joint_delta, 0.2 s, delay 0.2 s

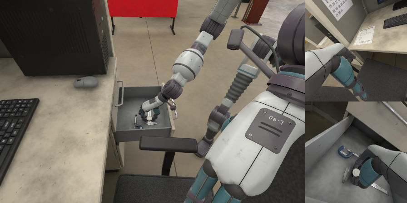R joints -7 20 -3 94 -23 -49 77, 351 -429 21, 0 -1 -100, 65 -76 0, 29, tips 21 32 153, 30 82 155, 6 81 155. L joints 56 16 -45 112 10 -100 48, 679 -27 502, 0 0 -100, -100 0 0, 119, tips 21 13 152, 30 -130 154, 6 -130 154. Torso joints 501. Camera 823 -57 782, -56 -42 -71, -63 77 4

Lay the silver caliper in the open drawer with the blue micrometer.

R489506505533514480488502t500499500i500501500m500501500
